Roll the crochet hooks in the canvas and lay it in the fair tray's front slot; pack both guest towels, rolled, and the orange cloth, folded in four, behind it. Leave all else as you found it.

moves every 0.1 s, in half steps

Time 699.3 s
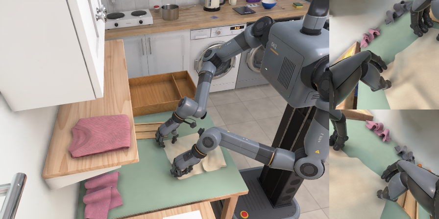C539 R494714446500600500405500470035t517521623i526573624m506573624r485573621e557648533 L509714404501600500598499522035t517479624i526428624m506427624r487460566e618672379

Lm500500501
hold
hold
Ri500500501 L502510500t501501499
hold
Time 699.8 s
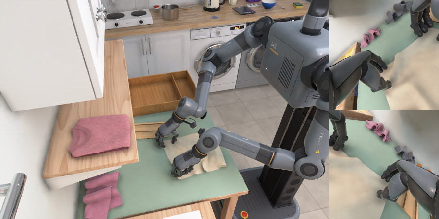C539 R494714446500600500405500470036t517520624i526572625m506573624r485573621e557648533 L509714404500600500598500522036t518480624i526428624m506428624r487460566e618672379

Li500499501
R502510502502500498500 Lt499499500
Ri500501500 Lm500499500
R500510500t499500500 Lm500499500
Rt499501500
Rt499501500
Rt499501500 L500510500500500498500i500499500
hold
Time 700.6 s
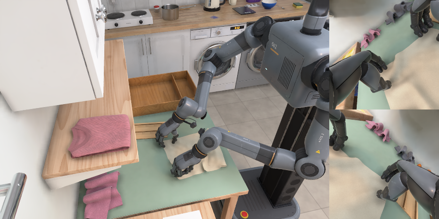C539 R494714446500600500405500470035t517521624i526572625m506573624r485573621e557648533 L510714404499600500597501522036t517479623i526428625m506427624r487460566e619672380

Rt499501500 Li500498500m500501500
Rt499502500i500499500m500498500r500498500 Lt500498500i500501500m500502500
Rt500506499i500496499m500499500r501494500 L500512498t500496500i500503500
Rt501512498i499493499m500497500 Lt500499500i500501500
R500510502500500500500t502514497i499492498m500497499r500496500 Lt500496500i500503500m500502500
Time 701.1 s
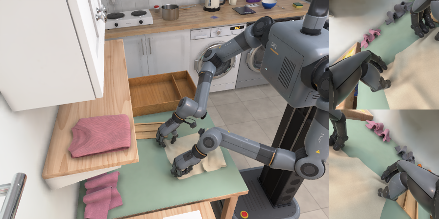C539 R494714446500600500405500470024t517529622i525568624m506571624r486568621e557648533 L509714404499600500598501522032t517477623i526429625m506429624r487460566e619672380

Rt501513497i499492499m500496499r500497500 L502510500t500491498i500505499m500505499r500500497
R500510500t501509498i500494499m500496500r500497500 Lt501483496i499509498m500508498
R498508500t500502500i500497500r500497500 L500510498t501483495i499510498m500509497r500500497
Rt500497502i500500501r500497500 Lt501492498i500506499m500505499r500500497
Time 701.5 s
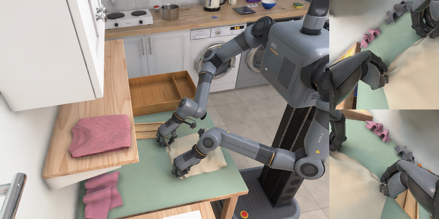C539 R493714446499600500405499470009t518538621i525561623m506566623r486564621e557648533 L509714404500600500598500522006t518460619i525438623m506438622r487460563e619672380

R500510502t499496502r500497500 Lt500500501r500500497
Rt499495501i500502501r500499500 L500508500t499505502i500499501m500499501r500500497
R500510502t499492501i500505501m500501501r500503500 L500510500t499506502m500499501r500500497
Rt499490502i501507501m500502501r500505500 Lt500505502r500499498
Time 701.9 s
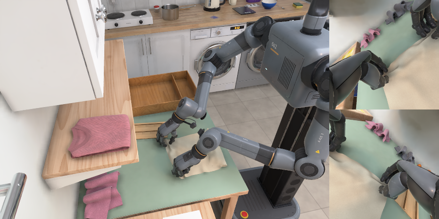C539 R493714446499600500405499470015t517533622i525562623m506566624r486564621e557648533 L509714404500600500598500522009t517464621i525439623m506438623r487459559e618672380

Rt499493502i500505501m500500501r500503500 Lt500504501m500499501
Rt500494502i500504501m500500501 Lt500504501i500497501m500498501r500500501
Rt500499501i500501501m500501501r500495500 Lt500506502i500496502m500497502r500501505
R500512500t500504499i500498500m500499500 Lt499507502i500495502m500496502r500502507
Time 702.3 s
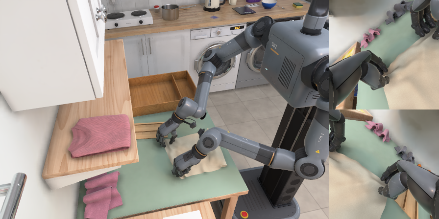C539 R493714446499600500405499470018t517531623i525566624m506566624r486564621e557648533 L509714404500600500598500522013t517467622i525439623m506437623r487460562e618672380

R500510500t501509498i500495499m500498499 L498510498t499504502i500497502m500498502r500500506
Rt501514496i499492498m500496499r500498500 Lt500499500i500498500m500501500
R498510500t501514496i499491498m500496499 Lt501492498i500502499m500504499r500499499
R498510500t502515494i499490497m500495498r500498500 Lt501485496i500505499m500507498r500500497
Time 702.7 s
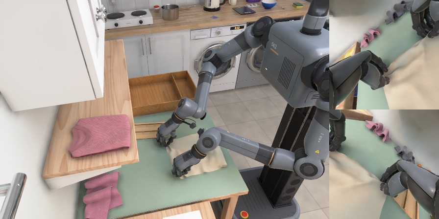C539 R493714446499600500405499470000t518543620i525558623m506562623r486561621e557648533 L509714404500600500598500522010t517465622i525439623m506439623r487459565e618672380

Rt501510496m500496499r500498500 L498510498t502483495i499507499m500507498
Rt501507498i500495499m500497500r500498500 Lm500505498r500500497
R500510502t501508497i500494498r500498500 Lt501492497i500505499m500504498r500500497
R498510500m500497500r500498500 Lt501493498m500504499
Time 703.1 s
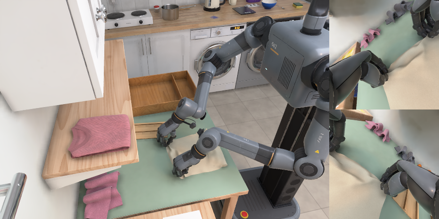C539 R493714446499600500405499470000t518544620i524558623m506559623r486558621e557648533 L509714404500600500598500522000t518458621i525442623m506443622r487460561e618672380

Rt501511496i499492498m500496499r500498500 Lt501491497m500505499r500500497
Rt502513495i499491497 L498510498t501487495i499507498m500507498
Rt502514494m500496499r500499500 Lt502485494i499509497m500508496r500499497
R496510500t502515494i499490497m500495499r500498500 L498510498t502483493i499509497m500509496
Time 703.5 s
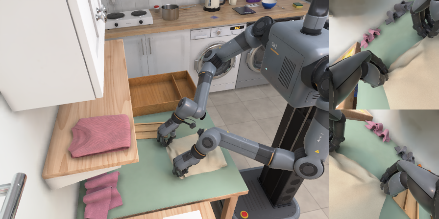C539 R493714446499600500405499470000t517544620i524557623m506558623r487557621e556648533 L508714404500600500598500522000t518458621i524443623m506444623r487459559e618672380

Li499510497
Ri499489496 L496510498r500499499
R496512500502500498500t503517493i499489496m500495498r500498500 Lt502482492m500509495
Lt502481492i499510496r500499499
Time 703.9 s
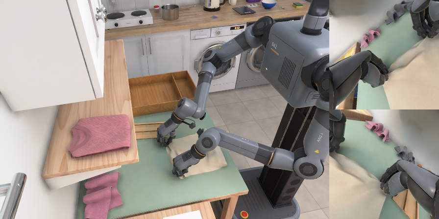C539 R492714445500600500405500469000t517544621i524557623m506557623r487554621e556648532 L508714404500600500598500522000t518459621i524443624m506444623r487458557e617672380

Ri499488496 Lm500510495
R498510502m500494498
hold
Rt503518492r500499500 Li499510496
Ri499488495 Lt502484493i499508497
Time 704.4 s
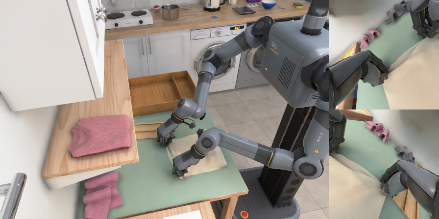C539 R492714445500600500405500469000t517544621i524556624m506557624r487553621e556648532 L508714404500600500598500522000t518455620i524446623m506446623r486457556e617672380

L500510498
Ri499487495m500494497
Lm500509496
Li499509497
hold
Lt502483492
Li499509496
R498508502 L500508498m500509495
R498504502 L500504498
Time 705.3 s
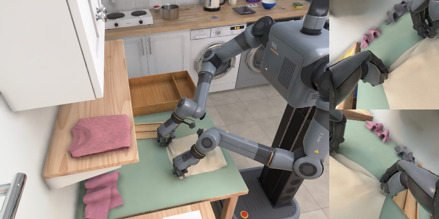C539 R492714445500600500405500469000t517544621i524556624m506557624r487553621e556648532 L508714404500600500598500522000t518455621i524446623m506446623r486457556e617672380

R500498502 L502498498
R500492502r500499500 L504492498
R502486502 L504486500
R502484502 L502486500
